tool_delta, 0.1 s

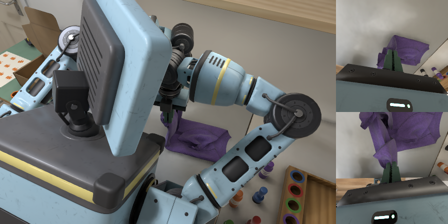R 11 567 484, 0 100 0, 97 0 -26, 3. L 50 563 613, 1 100 0, 96 -1 -27, 3. Base. Camera 743, 1 74 67, 100 -2 0

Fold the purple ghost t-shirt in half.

R501498500500500500497 L501497500500500499497 B499500499
